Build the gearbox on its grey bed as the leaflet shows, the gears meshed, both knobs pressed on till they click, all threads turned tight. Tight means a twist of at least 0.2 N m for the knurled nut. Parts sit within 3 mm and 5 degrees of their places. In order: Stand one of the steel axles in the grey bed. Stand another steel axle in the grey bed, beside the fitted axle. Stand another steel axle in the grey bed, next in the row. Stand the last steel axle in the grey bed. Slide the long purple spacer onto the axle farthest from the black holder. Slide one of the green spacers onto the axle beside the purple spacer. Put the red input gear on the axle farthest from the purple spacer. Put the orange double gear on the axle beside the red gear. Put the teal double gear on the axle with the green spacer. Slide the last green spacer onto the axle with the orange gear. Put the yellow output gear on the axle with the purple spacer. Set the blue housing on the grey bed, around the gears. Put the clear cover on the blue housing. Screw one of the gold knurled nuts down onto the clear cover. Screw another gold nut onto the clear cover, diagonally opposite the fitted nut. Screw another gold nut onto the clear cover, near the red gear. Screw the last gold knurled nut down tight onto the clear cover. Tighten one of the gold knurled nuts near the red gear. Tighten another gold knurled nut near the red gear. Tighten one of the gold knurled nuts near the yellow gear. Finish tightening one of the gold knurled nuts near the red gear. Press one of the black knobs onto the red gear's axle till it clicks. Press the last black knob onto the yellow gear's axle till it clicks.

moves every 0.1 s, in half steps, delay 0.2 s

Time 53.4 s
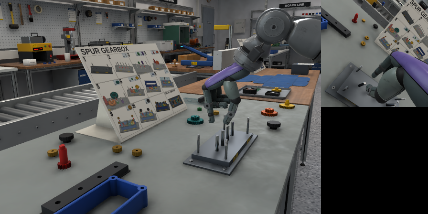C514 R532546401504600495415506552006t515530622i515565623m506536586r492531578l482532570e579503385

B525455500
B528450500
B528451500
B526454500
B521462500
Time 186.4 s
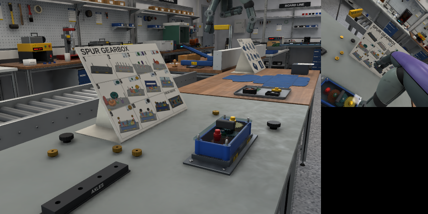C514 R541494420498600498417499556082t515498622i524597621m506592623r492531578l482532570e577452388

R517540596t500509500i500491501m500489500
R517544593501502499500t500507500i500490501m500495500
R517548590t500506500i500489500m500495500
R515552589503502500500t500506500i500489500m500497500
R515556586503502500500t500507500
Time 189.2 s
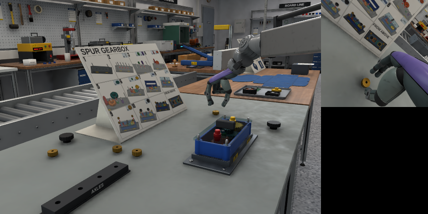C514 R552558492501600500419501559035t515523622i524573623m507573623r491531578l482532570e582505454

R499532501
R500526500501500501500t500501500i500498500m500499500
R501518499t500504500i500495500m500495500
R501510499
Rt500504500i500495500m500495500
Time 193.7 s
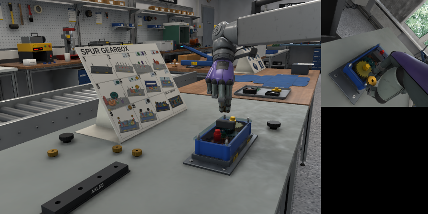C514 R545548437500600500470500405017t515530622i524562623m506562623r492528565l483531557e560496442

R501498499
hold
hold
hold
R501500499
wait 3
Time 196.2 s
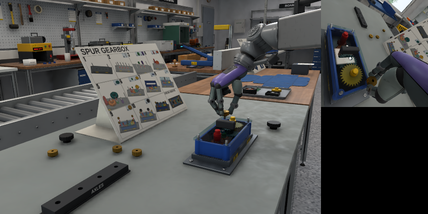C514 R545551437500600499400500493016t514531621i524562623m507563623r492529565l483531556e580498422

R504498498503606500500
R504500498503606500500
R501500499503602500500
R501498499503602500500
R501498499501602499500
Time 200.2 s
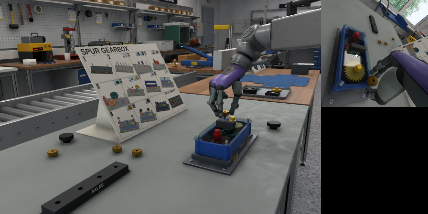C514 R546552437500600502412501452030t515525622i524570623m507569623r492532578l481532570e577499427

R501498499496394499500t500506500i500494500m500495500
R500498500496426499500t500506500i500493499
R500496500499466499500t500505500i500494499m500495500
Rt500502499i499499500m500499500
Rt500508497i499496499m499496498r500499498l501500499
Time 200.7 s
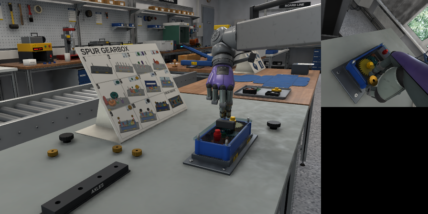C514 R545552437500600500476500403020t515530623i524563623m507566623r492532578l482532570e560499442

R501498499499502499500t501515494i498493498m499494497r500499496l501499496
R501498499500532500500t501518494i498491498m499492497l502499496
R501498499500574500500t501517494r500499496l502499496
R501496499500600500500t501516494i499491498m500492497r500499496l502500496
R501496499500608500500i499491498r500499496l501499496
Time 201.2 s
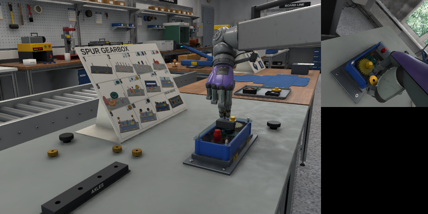C514 R546552437500600500461500408017t515532622i524563623m506565623r492531575l483531566e561499442

R501498499501608501500r500499496l501499496
R501498499501608501500r500499496l501499496
R501496499501608501500r500499496
R503496500501608501500r500499496
R503498500503608500500r500499496l500501499
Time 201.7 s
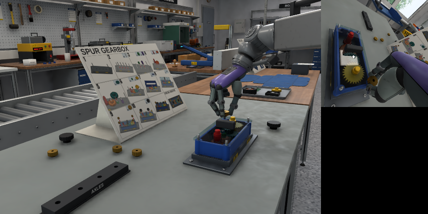C514 R545552437501600499402501482017t515531622i524562623m506564623r492529569l484530560e579499425

R503498500503608500500
R503496500503606500500
R503498500503602497500r499500497l500501499
R503498500503602497500
R503496500501604499500
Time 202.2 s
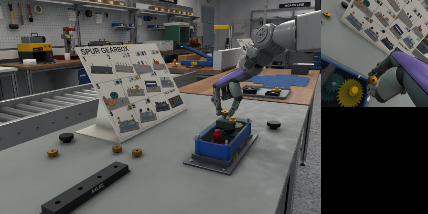C514 R545552437500600499431501573017t515532622i525562623m506565623r492528566l483531558e579498399

R503496500501604499500
R503498500501606499500
R504496501501608499500
R504496501500610497500
R504496501500608497500
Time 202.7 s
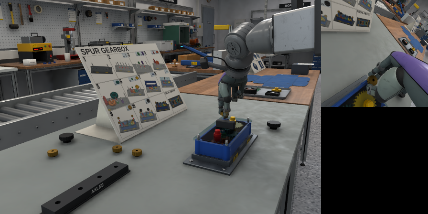C514 R545552437499600499521501598016t515532622i525562623m506564622r492528564l483531556e561498389

R503496500500608497500
R504496498499610499500
R504496498499610499500
R504496498497608500500
R504496498497608500500
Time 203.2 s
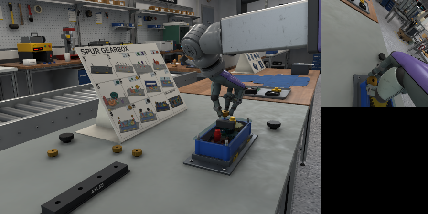C514 R545552437499600501594500534017t515531622i525561623m506563622r492528564l483531556e538499402

R504496498497578500500t501509497i499496499m500497499
R503498500497528500500t500501500i500501500m500501500r500500501
R503498497497474500500t501500500r500500501
R501498499499428501500t501500500i500501500m500501500r500500499
R501500499499402501500t500500499i500501500m500501500r500500499
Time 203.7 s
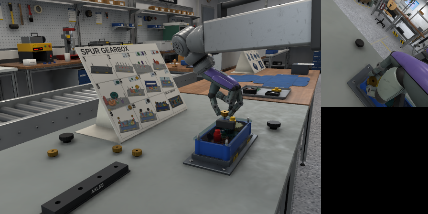C514 R545552437501600501597500475019t514529622i525562623m506564622r492528565l483531557e532499421

R501500499499392501500t499500499i500502500m500502500
R501498499500392500500t499497499i500506500m500505500r500500501l500500501
R501498499501392501500t499495500i500508500m500505500r500501505l499501504
R501500499501390501500i499506500r500501506l500500506
R503498497501392501500t500499500i499502500l500500510
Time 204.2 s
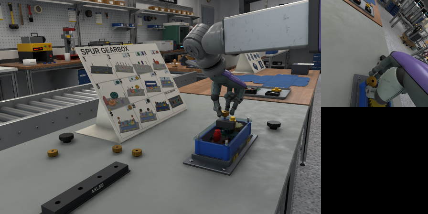C514 R545552437501600499580500560026t515526622i525566623m506567622r492528566l483531557e539499401

R501498499500392503500t500501500r499502508l500501507
R501498499500392503500r500501503
R501498499502394504500r500501503l500501502
R503496500502396504500r500501503l500501502
R503496500502396504500
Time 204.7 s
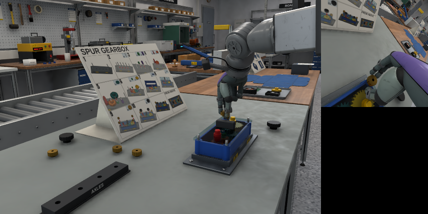C514 R545552437502600498494502600031t515524622i524570623m506570622r492530575l482532567e561498389

R503496503502396504500l500500503
R503496503502396504500
R501496501499392504500
R500496503499392504500l500500501
R500496503499392504500
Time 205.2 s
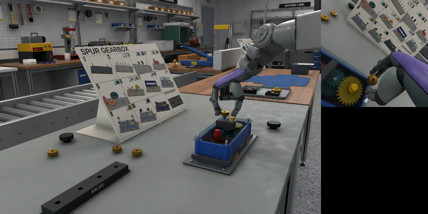C514 R546552437502600500415502552030t515525622i524570623m506570622r492531578l482532570e579498400

R500498503499392504500
R500498503499392501500
R501496501499394501500
R501496501499392501500
R499498501497392500500t500503500i500497500m500498500
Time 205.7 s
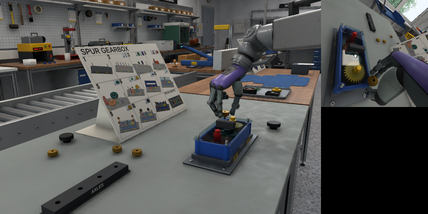C514 R546552437501600501410501457030t515525622i524570623m506570622r492531578l482532570e578499426

R499498501497394500500t500505500i500495500m500496500
R499498501497414500500i500495500
R500498500497454500500t500504500i500495500m500496501
Rt500504500i500495499m500496500
R500498500500498500500t500499500i500495499m500496500
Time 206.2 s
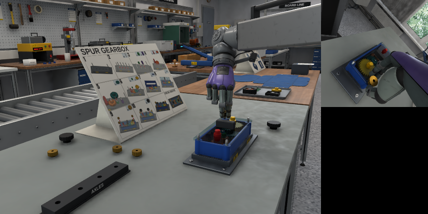C514 R546552437500600500474500403022t515529622i524565623m506566622r492531578l482532570e560499442

Rt500502499i500499500m500499499
Rt501509497i499497499m500496498r500500497l501500499
R501498499501520501500t502516495i499493499m500493497r500499496l501499496
R501498499501562501500r500499496l502499496
R501498499500594500500t501513496r500499496l502499496
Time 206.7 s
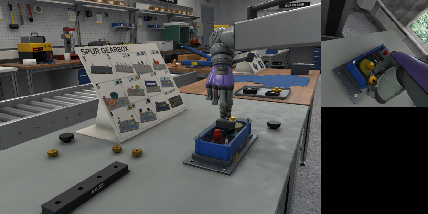C514 R546552437501600500475500403019t515530622i524563623m506564623r492531577l482532569e558499442

R501498499499606501500t501514495i498493498r500499496l501499496
R501498499501610501500t501515495i498492498m499492497r500499496l501499496
R501498499501608501500r500499496l501499496
R500498500501608501500r500499496l501500496
R501498501501608501500r500499496
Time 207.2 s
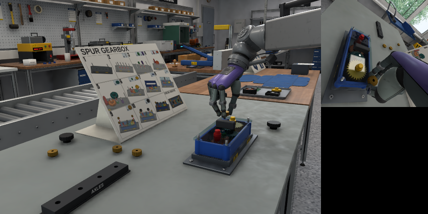C514 R546552437501600499409501458017t515531622i524562623m506564622r492530572l483530562e575499431

R503498500503608500500r500499496l500500498
R503498500503608500500r500499496l500500498
R503498500503606500500
R503498500503604500500
R503498500501602499500r500500497l500501500
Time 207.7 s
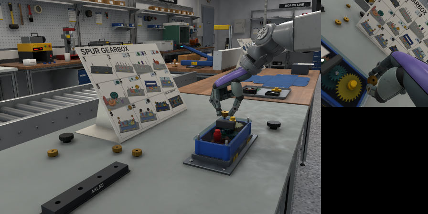C514 R545552437500600499416501554017t516532622i524563623m506564622r492528567l484530558e581499405

R503498500501602499500
R501498501501604499500
R501498501501606499500
R503498500503608497500
R504498501501608499500
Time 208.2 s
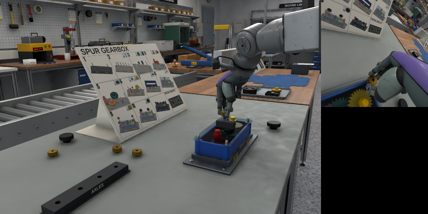C514 R545552437499600499495501600017t516532622i524563623m506563622r492528565l483531557e566498389

R504498501500608497500t499514495i498490498r500501498
R504498501500610497500
R503498500499608499500t499516494i498491498m500495498
R504496498499610499500
R504496498497608500500
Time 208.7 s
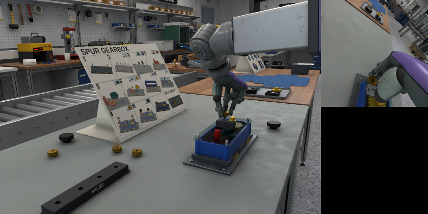C514 R545552437500600501582500558017t516530622i524562623m506562622r492529564l483531557e543499396

R504498498497606500500
R504498498497592500500t500511497i499495499m500497499
R503498497497546500500t500503499i500499500m500499500r500500499
R503498497497488500500t501500500i500501500m500501500r500499500l500499500
R503498497499438501500t501500500r499500500l500500499
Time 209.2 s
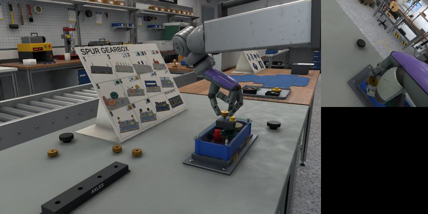C514 R545552438500600501596500472018t514530622i524561623m506563622r492529564l483531557e532499420

R501500499499408501500t500500499i500501501m500501500r500501500l500501500
R501500499500394500500i500502500m500502500r500501500l500501500
R501500499500390500500t499497499i500504500m500504500
R501498499501390501500t499496500i500511500m500505500r500500504l500499504
R501498499501392501500i500506500r500499506l500500509
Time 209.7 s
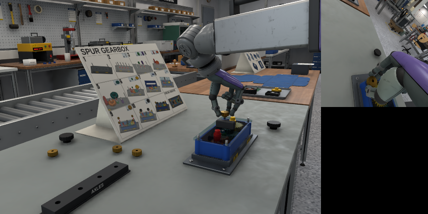C514 R545552437500600499593500538022t516527622i524564623m506565622r492529564l483532556e535499407

R501498499501392501500t500499500r499501509l500499509
R501498499501392501500t500501500l500501506
R501496499503390503500i500499500l500502504
R501496499502392504500r500501503l500502504
R503496500502394504500m501501501r500501503l500501502
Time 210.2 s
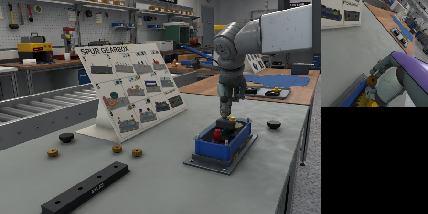C514 R545552437501600498520501598030t515525622i524571623m506569622r492530574l482531565e555499390

R503496500503396503500l500500502
R503496500503396503500r500501502
R503496503502394504500l500500503
R503496503499392504500
R501496501500392503500
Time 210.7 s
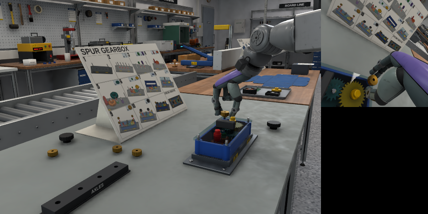C514 R546552437502600499431502572030t515525622i524570623m507570623r492531578l482532569e575498395

R500496503502392504500
R500498503499392504500
R500498503497392503500
R501496501499392501500
R501496501500392503500
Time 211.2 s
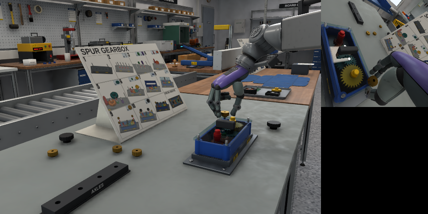C514 R545552437501600500402501482030t515525622i524570623m507570623r492532579l482532571e580499419

R500498503499392501500t500501501i500496500m500497500
R500500503500392500500t500504501i500493500m500494500
R499498501499402501500t500505500m500494499
R499498499497440500500t500506499i500493499m500494499
R500498500t500506500i500494499m500499500
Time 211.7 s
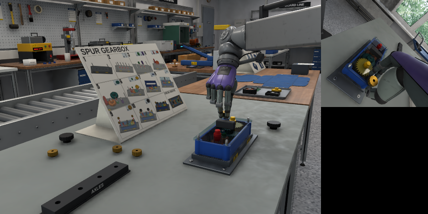C514 R546552437500600501460501408024t515527623i524565623m507566623r492532579l482532571e565499440

R501498499500496500500t500501500
Rt500505499i499498500m499497499r500500499
Rt501511496i498496499m499493497r500499496l501499497
R501500501501510501500t501510496m500495498
R500500500501548501500t501511496i499495499m500495498r500499496l502499496
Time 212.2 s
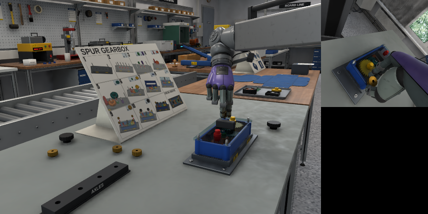C514 R546552437500600500477500403019t515529623i524562623m506564623r492532578l482532570e558499442

R501498499500588500500t501511496i499494499m500494498r500499496l502499496
R501498499500606500500t501511496i499493498r500499496
R501498499501608501500t501513495i499492498m499493497r500499496l501499496
R503498500501608501500t501515495m499492497r500499496l501499496
R503498500501608501500i498492498r500499496
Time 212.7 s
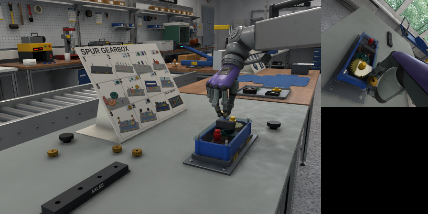C514 R545552437501600499423500436017t515531622i524562623m506564623r492530573l484530564e571499436

R503498500501608501500t502515495r500499496l501500497
R503498500503608500500i498491498r500499496
R501498501503608500500
R501498501503608500500t502514495r500500496l500501499
R503498500504606498500
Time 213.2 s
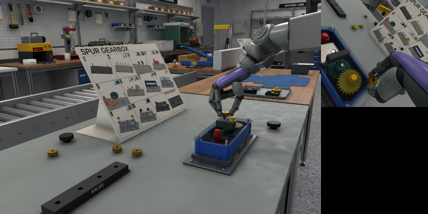C514 R545552437500600498405501530016t515532621i524562623m505564623r492528568l484530559e582499412

R503498500503604497500
R503498500501604499500r499500497l500501499
R503498500501602499500
R503498500501606499500
R503498500501608499500
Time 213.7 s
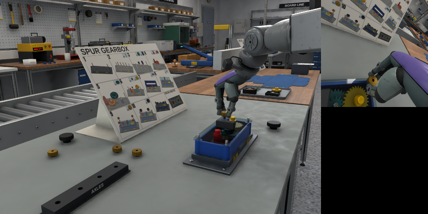C514 R545552437500600499471501596016t515532622i525562623m505563622r492528565l483531557e571498392

R503498500501608499500
R504498501500608497500
R504496501500610497500
R504496498500610497500
R504498498499608499500t500516494m501495498
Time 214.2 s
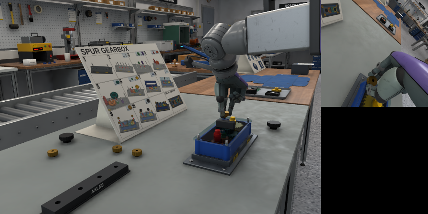C514 R545552437499600500564501577016t516531622i524561623m505562622r492528564l483531556e549499393

R504498498499608499500
R504498498497608500500
R504498498497602500500t501513496i498494499m500496499
R501498499497560500500t501505499i499498500m500499500
R501498499497506500500t501500500i500501500m499500500r500500501
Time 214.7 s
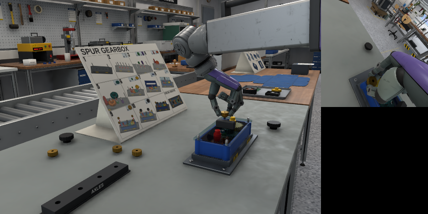C514 R545552437500600501599500487016t514530622i524560622m507563622r492528564l483531556e533499414

R503498497499452501500t501499500m500500499r500500501
R503498497499414501500i500501500m500501499r500500499
R501500499500396500500t500500499i500501500r500500499
R501500499501390501500t499499499i500503500m500503500
R501498499501392501500t500496500i500509501m500505501r500500503l500500502
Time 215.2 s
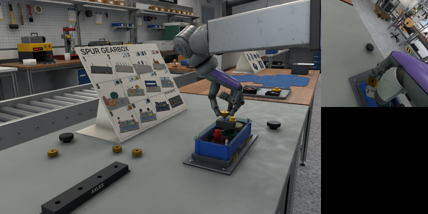C514 R546552437500600499599500512021t515527622i524563623m506564622r492528565l483531556e533499413

R501498499501392501500t500495500i499508500r500500505l500500508
R501498499501390501500t500497501i499505500m500503501r500502509l499500510
R501498499501392501500t500501500i500500499l500500505
R501498499500392503500i500499500m500501500r500501503l500500505
R503498500502392504500r499501504l500501506
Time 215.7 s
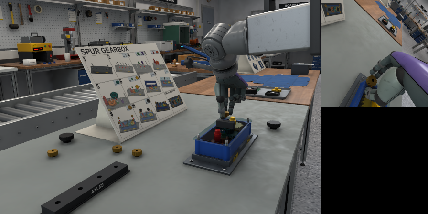C514 R545552437501600499544501590032t515523622i524571623m506569623r492529572l482531564e549499392

R503496500502394504500l500501502
R503496500503396503500l500501502
R504496501502396504500r500501501l500501502
R503496503502394504500
R501496501502394504500
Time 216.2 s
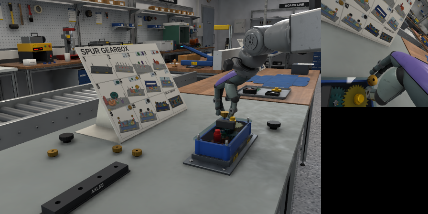C514 R545552437502600499451502587030t515525622i524570623m506570623r491531577l482532568e571498392

R501496501500394503500
R500496503499392504500
R500496503499392504500
R503498503500392503500
R501498501499392501500
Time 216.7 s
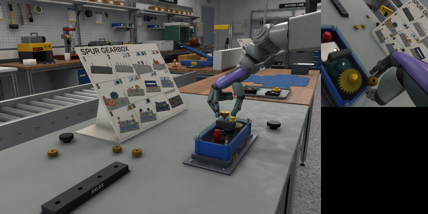C514 R545552437501600500400501508030t515525622i524570623m506570623r491532578l482532570e581499412

R500498503497394500500
R500496503499392501500i500496500m500499500
R500498503499392501500t500504500i500493499m500495500
R500498500497396500500i500492499
R499498499497428500500t500504500i500493499m500495500
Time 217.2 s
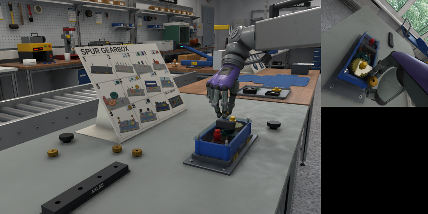C514 R546552437500600501439501421028t515525622i524568623m506569623r491532578l482532570e570499436

R500498500t500504500i500497500m500495500
R501498501500494500500t500499500i500502500m500495500
Rt500502499i499500500m500499499
Rt501508498i499495499m500496498r500499497l501500499
R500498500500504500500t501511497m500494497r500499496l501499496
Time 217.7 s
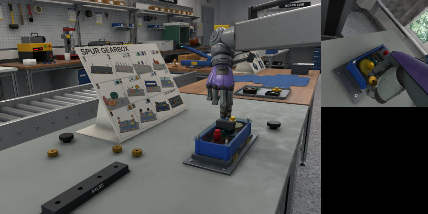C514 R546552437500600500477500403021t515528622i524564623m506564624r491532578l482532570e559499442

R501498499500536500500t501511497i499494499r500499496l502499496
R501500499500578500500t500510497r500499496l502499496
R501498499501602501500t500511496i499494498m499493497r500499496l502500496
R503498500501608501500t501512496i499493499m499492497r500499496l501499496
R501498499501608501500t502514495i499492498m499491496r500499496l501499496
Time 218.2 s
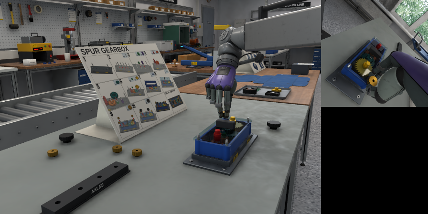C514 R545552437501600500442500418018t515530622i524562623m507564623r492530574l483531565e565500440

R500498500501608501500r500499496l500499496
R501498501501608501500r500499496
R503498500501608501500m500492497r500499496
R503498500503610500500t500514495i498492498r500500496l500501499
R503498500503610500500r500500496l500501499
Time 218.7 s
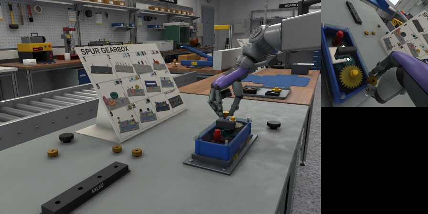C514 R545552437501600499400501504017t516531621i524562623m506563622r492529569l484530559e581499419

R503498500503606500500
R503498500503602500500r500500496
R503498500503602497500
R503498500503604497500
R503498500501604499500
